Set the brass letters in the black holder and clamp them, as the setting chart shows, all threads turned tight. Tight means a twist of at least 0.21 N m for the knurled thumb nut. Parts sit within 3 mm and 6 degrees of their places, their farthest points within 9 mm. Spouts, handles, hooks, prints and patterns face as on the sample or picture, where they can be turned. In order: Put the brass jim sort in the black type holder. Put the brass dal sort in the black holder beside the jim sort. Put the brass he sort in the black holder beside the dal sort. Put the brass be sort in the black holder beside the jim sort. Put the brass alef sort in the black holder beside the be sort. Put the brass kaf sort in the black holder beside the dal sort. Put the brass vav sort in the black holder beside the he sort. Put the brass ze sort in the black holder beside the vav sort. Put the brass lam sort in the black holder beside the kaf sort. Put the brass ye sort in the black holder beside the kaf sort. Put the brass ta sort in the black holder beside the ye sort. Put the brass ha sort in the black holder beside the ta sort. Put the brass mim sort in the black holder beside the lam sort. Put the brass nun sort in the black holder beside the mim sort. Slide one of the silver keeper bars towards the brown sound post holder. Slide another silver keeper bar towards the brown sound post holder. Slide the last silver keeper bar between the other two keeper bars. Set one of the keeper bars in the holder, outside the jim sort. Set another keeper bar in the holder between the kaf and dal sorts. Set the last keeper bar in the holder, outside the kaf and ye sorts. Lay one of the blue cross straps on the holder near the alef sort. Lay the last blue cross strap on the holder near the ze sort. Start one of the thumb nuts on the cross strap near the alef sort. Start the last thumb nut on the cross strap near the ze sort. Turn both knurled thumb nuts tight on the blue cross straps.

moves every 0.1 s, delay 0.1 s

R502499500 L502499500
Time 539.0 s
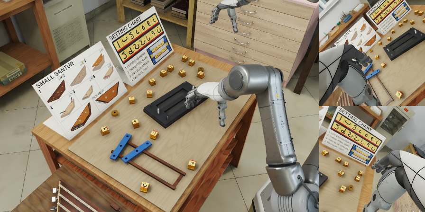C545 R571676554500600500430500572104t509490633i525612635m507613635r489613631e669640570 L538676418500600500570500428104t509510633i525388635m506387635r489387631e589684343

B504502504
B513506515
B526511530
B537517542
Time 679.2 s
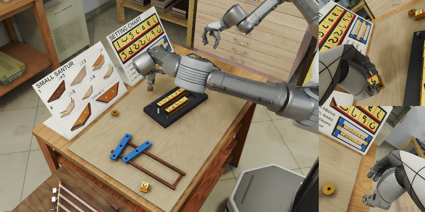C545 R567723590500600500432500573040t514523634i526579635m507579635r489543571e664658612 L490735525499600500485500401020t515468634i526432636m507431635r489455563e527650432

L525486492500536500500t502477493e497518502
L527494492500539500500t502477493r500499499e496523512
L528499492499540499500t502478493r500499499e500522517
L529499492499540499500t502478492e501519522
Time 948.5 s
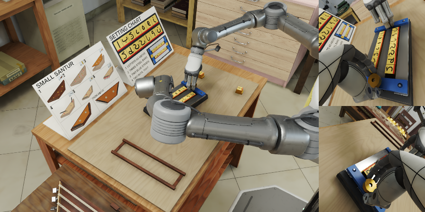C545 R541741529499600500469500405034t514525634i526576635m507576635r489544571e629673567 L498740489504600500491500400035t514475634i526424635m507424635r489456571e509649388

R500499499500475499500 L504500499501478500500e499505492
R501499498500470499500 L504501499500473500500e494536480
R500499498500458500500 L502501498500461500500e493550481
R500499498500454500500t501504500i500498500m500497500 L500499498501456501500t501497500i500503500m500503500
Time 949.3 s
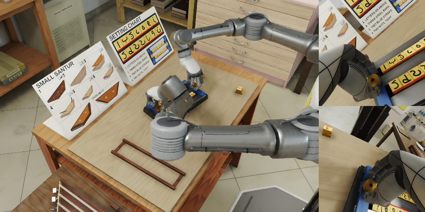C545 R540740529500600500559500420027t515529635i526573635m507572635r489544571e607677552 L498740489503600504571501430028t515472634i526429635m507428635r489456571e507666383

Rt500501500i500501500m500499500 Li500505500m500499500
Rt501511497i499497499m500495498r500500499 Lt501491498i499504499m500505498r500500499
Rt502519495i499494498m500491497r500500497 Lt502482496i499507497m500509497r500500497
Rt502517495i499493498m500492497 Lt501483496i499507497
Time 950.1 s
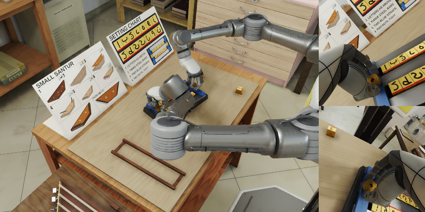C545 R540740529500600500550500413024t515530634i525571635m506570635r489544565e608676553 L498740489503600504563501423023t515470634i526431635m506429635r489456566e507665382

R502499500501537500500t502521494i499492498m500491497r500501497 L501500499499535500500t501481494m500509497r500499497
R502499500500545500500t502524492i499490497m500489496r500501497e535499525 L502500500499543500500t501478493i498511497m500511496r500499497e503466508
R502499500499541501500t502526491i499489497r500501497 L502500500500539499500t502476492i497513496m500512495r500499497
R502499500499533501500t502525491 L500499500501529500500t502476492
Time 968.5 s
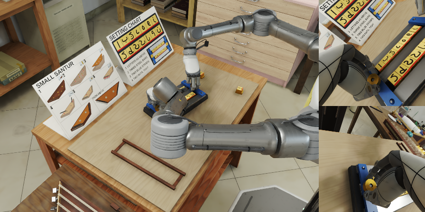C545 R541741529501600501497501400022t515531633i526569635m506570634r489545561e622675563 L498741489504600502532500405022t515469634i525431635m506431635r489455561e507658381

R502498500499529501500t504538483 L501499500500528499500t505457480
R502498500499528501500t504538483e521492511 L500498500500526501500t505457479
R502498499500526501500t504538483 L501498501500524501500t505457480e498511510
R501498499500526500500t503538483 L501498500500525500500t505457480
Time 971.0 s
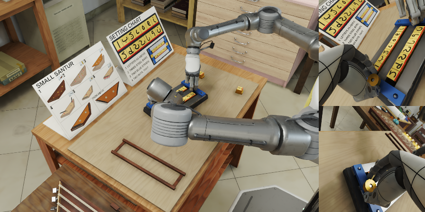C545 R541741529500600500486500401031t515529634i526577635m507577635r489544571e626675565 L498741489503600501522501402025t515470634i525429635m507428635r489457570e508653383

Rt505540482i498479494m499481492 Lt505459481i497521493m499520491r500500497
Rt505540481i498482494m499483493r500500497 Lt505459481r500500497
R501499498500502500500t505541481i497481494m499482493r500500497 L501499500500502500500t505460481
R501498498500509500500t505540481r500500497 L501499500500509500500t505459481r500499497
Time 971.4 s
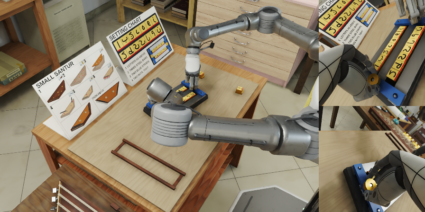C545 R541741529500600500485500401023t516533633i526571634m506572634r489544568e626675565 L498741489504600501521501402023t515469633i525430635m506430634r489456565e508652383

R501498498500516500500t505540480r500500497e509494505 L501499500500516500500t505460481r500499497
R501499499500518500500t505541480r500501497 L500499500500518501500t505460481
R501499499500519501500t505541480i498481493r500501497 L500499500500518501500t505460481r500499498
R500499498500519501500t505540480r500501497 L501499500500519500500t505460481i497521492
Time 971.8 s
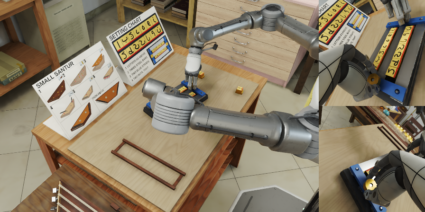C545 R541741529501600500464500407022t516533634i525571635m506571634r489545564e632672568 L498741489503600501500501400023t516468633i525430635m506430634r489455562e510646389

R500499498500519500500t504540480 L501499500500519500500t505460481r500499499
R500499499500519500500t505540480r500501498 L501499500500519500500t505460481
R500499499500519500500t505540480e507489503 L501499500500519500500t504460481
R500499499500519500500t504540480r500501499 L501499500500519500500t504460481
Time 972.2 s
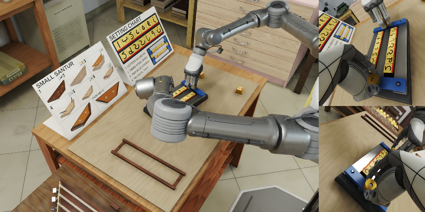C545 R541741529501600500436501423022t516533633i526571635m506571634r489546560e637668570 L498741489503600499469501405023t515468633i525430635m506430634r489454561e508657388

R500499499500516501500t504540480 L502499500500517500500t504460481
R500499498500509501500t504540480 L502499500500510500500t504460481
Rt504540480i496481493 Lt504460481
Rt504540481 Lt504460481
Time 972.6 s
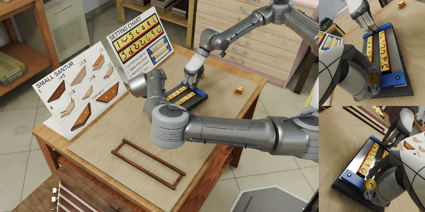C545 R541741529501600499426500433022t516533633i526571635m506571634r489546560e639666571 L498741489503600499454500411023t515469633i525430635m506430634r489454561e507661389

Rt504540480 Lt504460481
R500499499501504500500t504541480 L502499500500504500500t504460481
R500499500501514500500t504541480 L502499500500514500500t504460481
R500499500500523500500t504541480 L502499500500523500500t504459481m500519492e501515523
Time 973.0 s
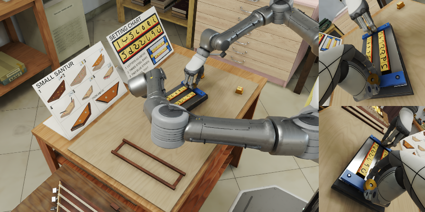C545 R541741529501600500420501440022t516533634i525571635m505571634r489546560e640665571 L498741489503600499447500416023t515469633i525430635m506430634r489454561e507664391

R500499499500528501500t504540480 L502499500500528500500t504460481
R500499499500530501500t504540480 L502499501500530500500t504460481
R500499499500531501500t504540480 L502499501500530500500t504460481
R499499499500531501500t504540480 L502499500500530500500t504459481
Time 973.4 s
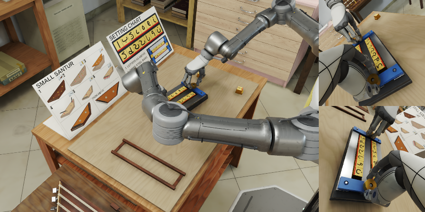C545 R541741529501600499404501474022t516533634i525571635m505571634r489546560e644670572 L498741489502600498420501441023t515469633i525430635m505430635r489454561e509670402

R499499500501531500500t504541480 L502499500499530500500t504460481e510508541
R499499500501531500500t504541480e488517495 L502499500499530500500t504460481
R499498500500531500500t504541480 L502499500499531500500t503460481
R499499500500531500500t504541480 L503499500499531500500t503460481
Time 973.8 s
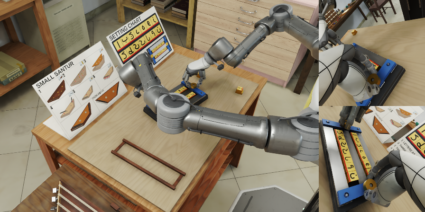C545 R541741529501600499402501519022t516532634i525571634m506571634r489546560e641678571 L498741489502600497402501481022t515469633i525430635m505430635r489454561e513672418

R500499500501532500500t504541480 L503499500500530501500t503460481
R500499501501532500500t504541480e475509489 L503499500500530501500t503459481
R500499501501531500500t504541480m500484493 L503499499499531500500t503459481
R500499501501531500500t503541480 L503499499499531500500t503459481
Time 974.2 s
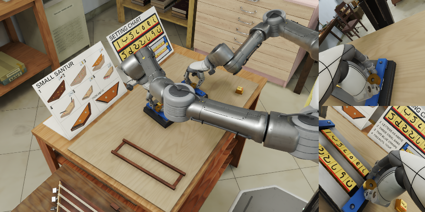C545 R541741528500600499423501564022t516532634i526571634m506571634r489546560e632682567 L498741489500600497405501530022t515469634i525430635m505431635r489454561e519674430

R500499501501531500500t503541480 L503499499499530501500t503459481
R500498501501527499500t503541480m500484493e475506486 L503499499499526501500t503460481
R500498501501517499500t503541480 L503498499499515500500t503460481e510500514
R501499499500496500500t503541480 L502499498500496500500t503460481
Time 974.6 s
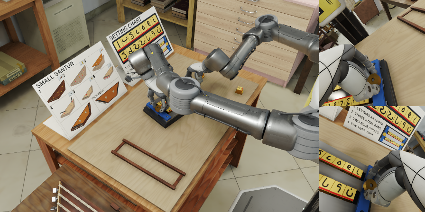C545 R540741528500600499449501586022t516533634i526569634m507573634r489546560e623685563 L498741489499600497420501560022t515469633i524430635m505431634r489454561e522674437

Rt503541480i497483494m499481492 Lt503460481m501517492
R503499501t503540481 Lt502460481
Rt503539481 Lt502460481
Rt503539481 Lt502460481
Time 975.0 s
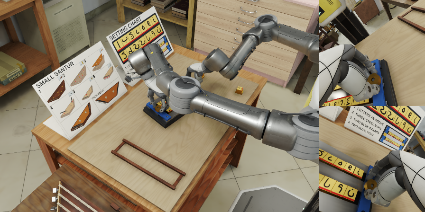C545 R540741528499600498443501582022t516533633i526569634m506573634r489546560e625685564 L498741489499600497416501554022t515468633i525430635m505431634r489454561e522674435

R503499502500499500500t502529489i498488496m500486495 L502499498500500501500t501470489i498515495m501512495
R504499504501497500500t500509498i499496499m500496499 L502498497500498500500t500491498i500504499m500504499
R504499505501496499500t500499500i500501500m500501500 L503498497500497500500t500501500i500499500m499500500
R504499505501496499500 L502499497500497500500m500499500
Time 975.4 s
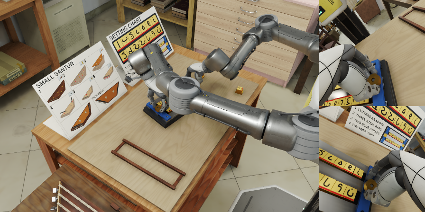C545 R541741528499600499440501580026t515530634i526571635m506573634r489546560e626684564 L498741489499600497414501551026t515472634i525429635m505430635r489454561e521674434

R504499504500496500500t500501499i500501500m500501500 L502499498500496501500t500499499i500499500
R502499502500496500500t500501499m500502500 L502499498500495501500t500499499i500499500m500499500
R501499501500494500500t500499499i499502499m500504500 L502499498500494500500t500501499i500496500m500497500
R501499501500488500500t499495500i499505500m500505500r500499504 L501499498500488500500t499504500i500494500m500494500r500501503
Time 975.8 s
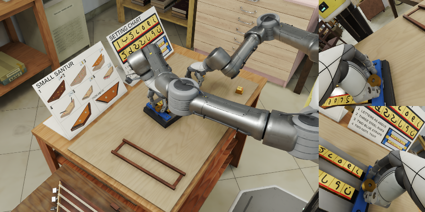C545 R541741529499600499435500576030t515529633i526573635m506576634r489546560e629684565 L498741489499600497411501545029t515473633i525427635m505429635r489454561e520674433

R501499500500480500500t499495500i499506500r500499506 L501498499501481500500i500496500m501495500r500502506
R501499500500472500500t499495501i500504501m501501501r500499507 L502498499501473500500r500503507
R501499500500468500500t500501501i500500501m501499501r500498508e524490511 L501499498500468500500t500498500i500502500m501502500r500501508
R501499500500471500500t501504501i500497501m501496501 L500499497500471500500t501495500i500504500m501504500
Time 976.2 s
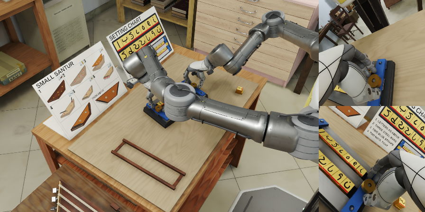C545 R541741529500600499409501541038t514524634i525578635m507578635r489544570e637681569 L498741489500600496400500503034t514475634i525424635m506425635r489457570e515674424

R501499499500478501500t501505500i500496500m500495500 L501498498501478499500
R501499499499489501500t501505500i500494500m500495500 L501499499501488499500i500504500m500504500
R501499500t501505500i500494500m500494500 Lt500502500i500504500m500504500
R501500500500500500500i500495500m500495500 L501499499i500504500m500504500
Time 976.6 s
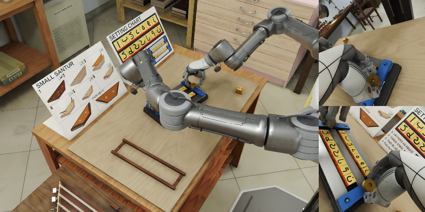C545 R541741529500600499404500527027t515529635i526573636m507571636r489543571e641679571 L498741489501600497401501488028t515474634i525429635m507429635r489456571e513674417

Rt500499500i500500499m500494500 Li500504500m500499500
Rt500502499i500497499m500499499 Li500504500
Rt502520494i499488497m500491496r500500498 Lt501491499i500504499m500505499r500500499
Rt504536486i498480494m499484492r500500497 Lt502475493i498511496m500514495r500500497
Rt506544479i497476491m499479490r500500497 Lt504461484i497519492m499520491
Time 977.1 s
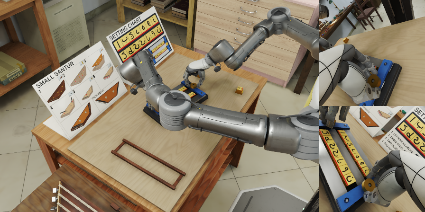C545 R541741529500600499404500528024t515531634i526572635m507570635r489543570e641679571 L498741489501600497401501488026t515472634i526431635m507430635r489456571e513674417

Rt505542480r500500497 Lt503469489i498515494m499516493r500500497
R501499498t505542480r500500497 Lt503470489r500500497
Rt505542480i495477492r500500497 Lt503467487i497517494m499517492r500500497
R501499498500499500500t505541480r500500497 Lt504463484i497518493m499519491r500500497
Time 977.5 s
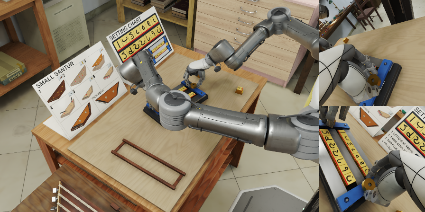C545 R541741529500600499404500528022t516532634i528571635m508569635r489543566e641679571 L498741489501600497401501489023t515470633i526432635m506431635r489456566e513674417

Rt505541480r500501497 Lt504461482i497520492m499520490r500499497
Rt505541480r500501497 Lt504461482r500499497
R501499498500505500500t505541480r500501497 L502499499500505500500t504462483r500499497
R501499498500512500500t506541480i495476491r500501498 L502499499501512500500t504462483r500499497
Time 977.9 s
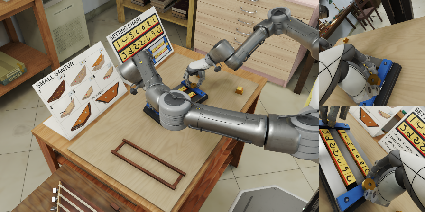C545 R541741529500600499404500528022t516532634i528571635m508569635r489544563e641680571 L498741489501600497401501490022t515470633i527433635m504431635r489455563e513674418

R501499498500517500500t506541480 L502498499500517500500t504462483
R501499498500519500500t506541480r500502499e484504494 L502498499500519500500t503462483r500499499e513499527
R501499498500519500500t506541480 L502499500500519501500t503463483
R500499498500493500500t506541480 L502499499500494500500t503462483
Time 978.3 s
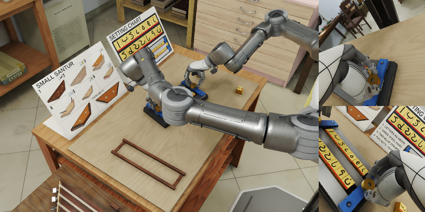C545 R542741530499600499414500551020t516533634i528571635m508567634r489546561e636682569 L498741489501600497401501514021t515469633i527432635m503432634r489454560e516674426

Rt506541480m498483492 Lt503463483
Rt506541480i494475491 Lt503462483i495521492
Rt506541480 Lt503462483i495520492m502519491
Rt506541480m499485493 Lt503462483
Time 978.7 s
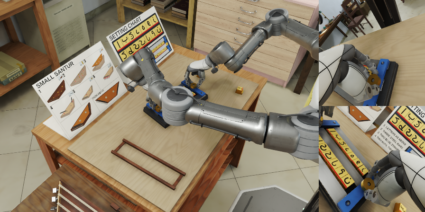C545 R542741530500600499409500542020t516533634i526572636m506566634r489547560e639681570 L498741489501600497400501505021t515470633i526432635m504432634r489454560e515674422

R499499497t503524491i498485495m500491496 L502499498500499500500t501478493i498512496m501511496
R498499495501498500500t500502500i500498500m500499500 L502499499500497500500t500498500i500501500m499502500
R497499494501496500500t500499500i501500500m501500500 L502499499501496500500t500500499i501500500m499500500
R497499494500496500500i500501500m500501500 L501499499501497500500t500500499i500499500
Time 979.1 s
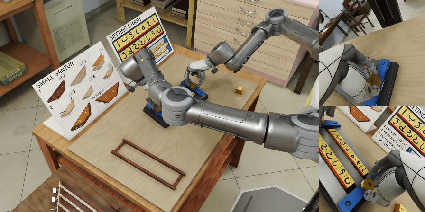C545 R541741530500600500408500540024t515530634i527572636m506567634r489547560e638681570 L498741489501600497400501501025t515472634i527431635m504431635r489454560e514674421

R498499494500496500500i500501500 L501499499500497500500m499499499
R499499495500496500500t500501500i500502500m501501500 L501499499500496500500t500499500i500499500m499499499
R499496496500497500500t500498499i500505500m501504500 L501497498501497500500t500503500i500495500m499495500
R500492497t499494499i499507500m501508500r500498505 L501492497t499506501i499490500m501491501r500502505
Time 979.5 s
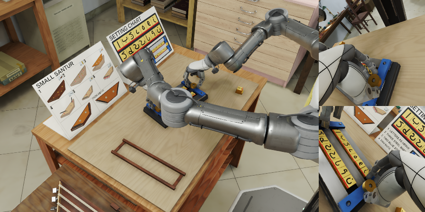C545 R540740528500600500406500535031t515527634i527576636m507572635r489547561e638680570 L498740489501600498400501496030t515474633i527428635m503428634r489454561e514674420

R501482498t499492499i499507500m501512500 L501482497502500501500t499507501m502492501r500501506
R501469499t499494500i499503500m500508500r500499506 L501469498502500501500t499504500m503495500r500501506
R501456499t500498500m500503500r500499506 L501457499502500501500t500501500m502498500r500501506
R501447499t500501501i500499500r500499505 L501447499t500499500
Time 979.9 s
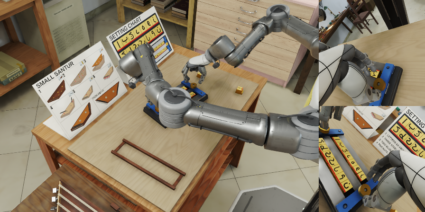C545 R540729528500600500406500535044t514521634i526581636m507581635r489545567e639673571 L498728489500600500400500497042t514479634i526420635m506421635r489456568e512668416

R500445500501500500500 L502446499r500501503e502472505
R501450499r500499502 L502450499m501499500
R501461499e499474498 L501461499r500500501
R500475500 L500476499
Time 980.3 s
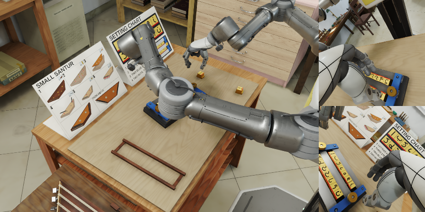C545 R541708528500600501406499535042t514522634i526580636m507580635r489543571e639660570 L498708489500600501400500497042t514478634i526420635m507420635r489457571e513657415

R500487499 L501488499
L501496499
hold
hold
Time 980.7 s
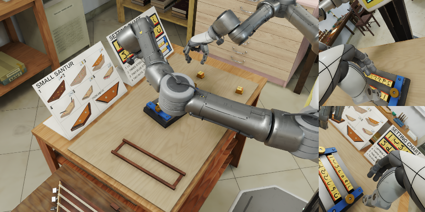C545 R541705528500600501406500535042t514522634i526580636m507580635r490543571e639657570 L498705489500600500400500497042t514478634i526420635m507420635r489456571e513655416

hold
hold
L501499498
L501500497
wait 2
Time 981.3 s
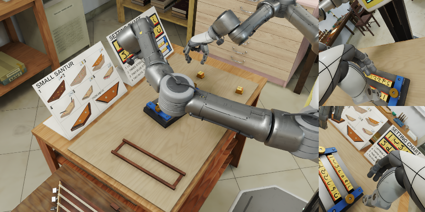C545 R540705528500600501406500535042t514522634i526580636m507580635r490543571e639657570 L498705489500600500400500497042t514478634i526420635m507420635r489456571e513656415

hold
L501503499500497500500
L501508499500494500500
L501517499500488500500
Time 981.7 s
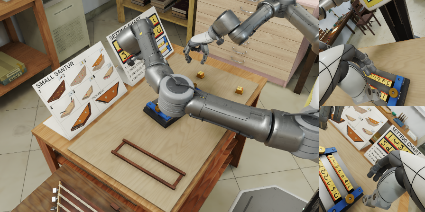C545 R541705528500600500406500535042t514522634i526580636m507580635r490543571e639657570 L498707489500600500400500492042t514478634i526420635m507420635r489456571e512657414

L501526500500481500500
L501534500500475500500e493514478
L501539500500472500500e493516475
L501537499501473500500e494515474
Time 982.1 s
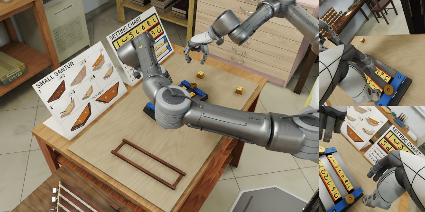C545 R540705528500600500406500535042t514522634i526580636m507580635r490543571e639657570 L498721489500600499409499459042t514478634i526420635m507420635r489456571e509662404

L501531499501477500500
R501499500 L501521499501484500500
L501513500501491500500
L501508500501496500500
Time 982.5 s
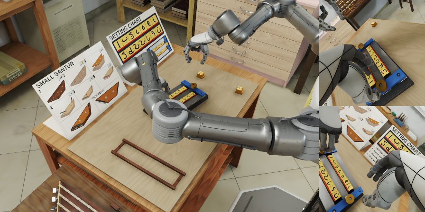C545 R540705528500600501406500535042t514522634i526580636m507580635r490543571e639657570 L498731489500600499422500438042t514478634i526420635m507420635r489456571e508666397

L502506500
L501503499
hold
hold
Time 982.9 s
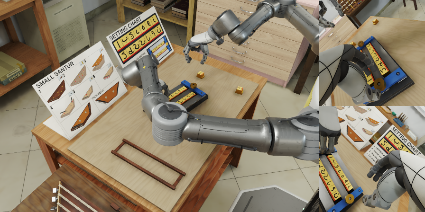C545 R540705528500600501406500535042t514522634i526580636m507580635r490543571e639657570 L498733489500600500422500437042t514478634i526420635m507420635r489456571e508667396

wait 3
L501498500
hold
hold
L501499500
hold
Lt500499500i500501500m500501500
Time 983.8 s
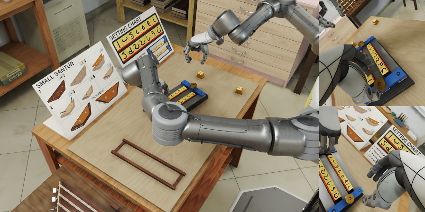C545 R540705528500600501406500535042t514522634i526580636m507580635r490543571e639657570 L498733489500600500422500437042t514478634i526420635m507420635r489456571e508667397

L502501499t500495500i499502500m500502500
L502503499t500499500i500501500m500501500
L501506499t500495500i499502500m500502500r500500499
L501510499t500502500i500499500m500500501r499500500
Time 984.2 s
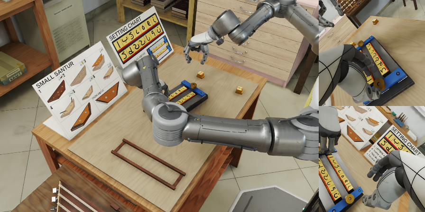C545 R540705528500600501406500535042t514522634i526580636m507580635r490543571e639657570 L498735489500600500422500437038t514475634i526422635m507422635r489456571e508668397

L501512499500500501500r500500501
L501512498t500499500i500501500m500501500r500500501
L502510498t500499500i500500501
L502506499t500492499i500503500m500504499r500500498
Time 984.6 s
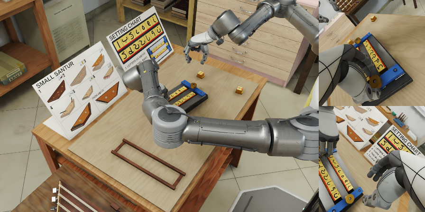C545 R540705528500600501406500535042t514522634i526580636m507580635r490543571e639657570 L498740489500600500422500437037t514475634i525422635m507423635r489456572e508671397

Lt500499500i500501500m500502500r500500499
Li500502500
L501499500t500493499i500505499m500503499r500500499
Lt501484496i499509498m499507497r500500497
Lt502476493i499512497m499511496
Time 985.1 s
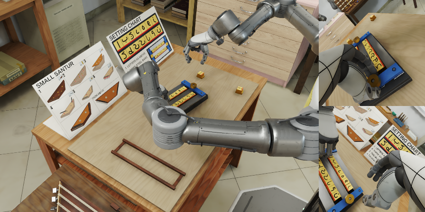C545 R540705528500600501406500535042t514522634i526580636m507580635r490543571e639657570 L498741489500600500422499437030t515472634i525426635m507426635r489456570e508671397

Lt502477493r500500497
Lt502477493i499510498m500509498r500500497
Lt502477493r500500497
Lt502477493m500509497r500499497
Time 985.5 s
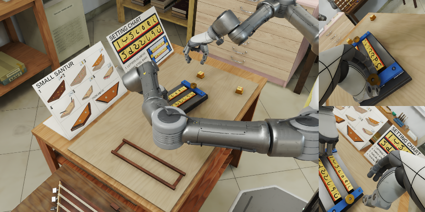C545 R540705528500600501406500535042t514522634i526580636m507580635r490543571e639657570 L498741489500600500422500437024t515470633i525430635m506429634r489456566e508671397

Lt502477493r500499497
Lt502477492r500499497
Lt502472490i498511497m500511496
L503499500500501500500t504461483i498517494m499516493r500499498
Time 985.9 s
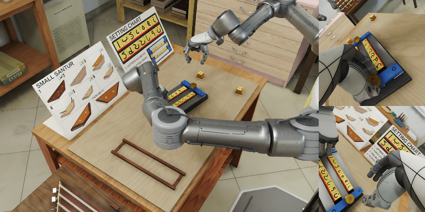C545 R540705528500600501406500535042t514522634i526580636m507580635r490543571e639657570 L498741489500600500422500437024t515470634i525430635m507430634r489455562e508671397

L503499500500504500500t505460481i498518493m499517492
L503499500500508500500t505457481i497520493m499520492r500498499e502501513
L503499500500510500500t505458481
L503499500500513500500t505458480
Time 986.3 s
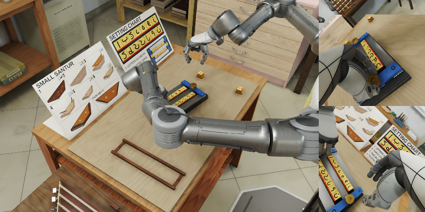C545 R540705528500600501406500535042t514522634i526580636m507580635r490543571e639657570 L498741489500600500417500444022t515469634i525431635m505431634r489454560e508671400

L503499500500516500500t505457480
L503499500500518500500t505458480
L503499500500518500500t505458480
L502499499500500500500t504458480i498521492
